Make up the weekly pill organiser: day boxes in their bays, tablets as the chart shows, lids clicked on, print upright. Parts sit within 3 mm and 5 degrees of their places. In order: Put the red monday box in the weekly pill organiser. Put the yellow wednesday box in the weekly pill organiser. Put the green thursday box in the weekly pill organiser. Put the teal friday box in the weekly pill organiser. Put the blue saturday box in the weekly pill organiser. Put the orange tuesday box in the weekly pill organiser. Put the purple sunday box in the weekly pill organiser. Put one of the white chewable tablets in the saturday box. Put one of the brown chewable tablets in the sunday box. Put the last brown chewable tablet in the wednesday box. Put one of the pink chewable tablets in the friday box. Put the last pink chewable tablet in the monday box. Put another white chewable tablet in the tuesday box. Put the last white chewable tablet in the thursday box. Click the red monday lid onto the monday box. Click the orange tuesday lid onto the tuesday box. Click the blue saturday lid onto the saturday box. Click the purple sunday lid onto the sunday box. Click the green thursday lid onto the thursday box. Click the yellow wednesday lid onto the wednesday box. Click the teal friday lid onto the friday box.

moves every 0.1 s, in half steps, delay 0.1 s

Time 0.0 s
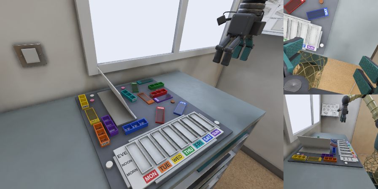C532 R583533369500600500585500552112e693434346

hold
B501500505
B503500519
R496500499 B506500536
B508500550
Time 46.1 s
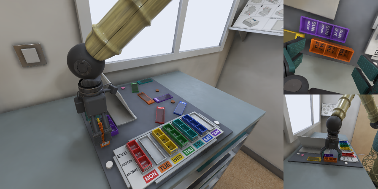C532 R469583333499600500550501413106e561448335

R502510501
R504520501
R502522501
R500520500
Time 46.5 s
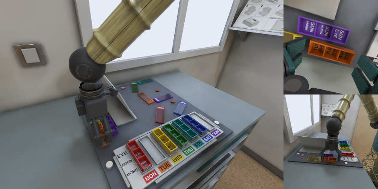C532 R469586333499600500550500413106e560450335

hold
hold
R500500500
hold
hold
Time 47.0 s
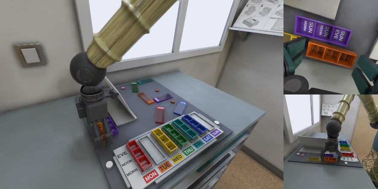C532 R469588333499600500550501413106e559450335

hold
R500500500500500500480
hold
hold
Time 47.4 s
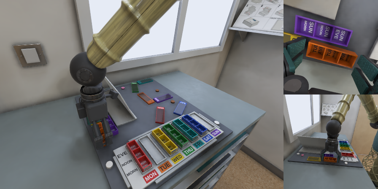C532 R469588333499600500550501413096e559451335

hold
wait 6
R502500501
hold
hold
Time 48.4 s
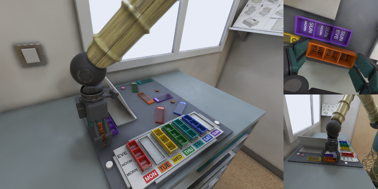C532 R469588333499600500550500413095e559450336

hold
R501482498
R507464498
R537458489
R570464476499498497500e542440471
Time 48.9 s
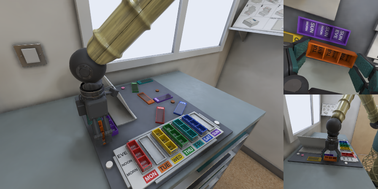C532 R471583333499600500550501413095e563445334

R589474471e546436466
R592486468501498498500e544440461
R594494469e540442454
R596498469500498500500
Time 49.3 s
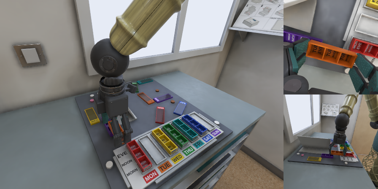C532 R490579326500600500551501414095e572432325

R594502469
R589508471499498497500
R565516480
R537520489e504498499
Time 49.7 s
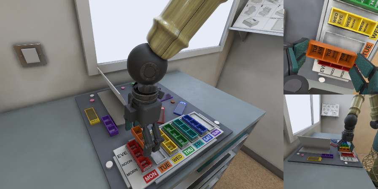C532 R509580320499600500552500415095e579424320

R514514494e499502504
Re499502502
hold
R501500498
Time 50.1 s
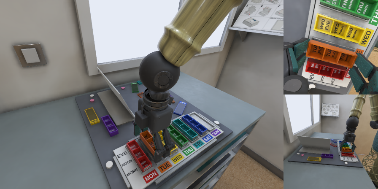C532 R512582319500600500553500415095e579425320

hold
R501506498
R501510498e488500486
R501512498e484500478
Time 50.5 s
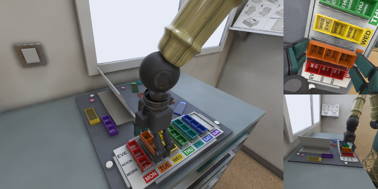C532 R512583318500600500553500415095e578425319

R501512498e486502483
R502512501
R502508501
R500506500
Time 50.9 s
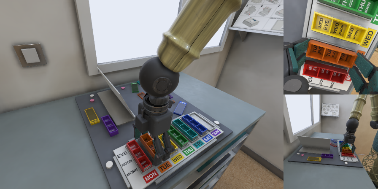C532 R513585318500600500552500415095e575426317

hold
hold
R500500500500500500511
hold
